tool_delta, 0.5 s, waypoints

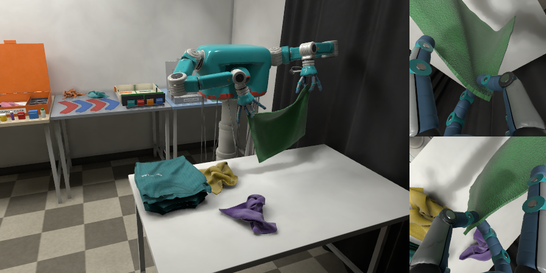R 249 488 1453, 38 93 2, 36 -12 -92, 0, tips 0 -7 120, 85 0 118, 0 6 119, -77 0 121. L 569 378 1578, 11 96 -24, -34 26 90, 0, tips 0 8 120, 75 0 122, 0 -4 119, -75 0 122. Base. Camera 1615, 1 39 92, 100 -3 0

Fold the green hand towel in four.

R503485492497475499500t500516488i500500500m500476480r500500500 L483529552493501500500t500483488i501500500m500524480r500500500
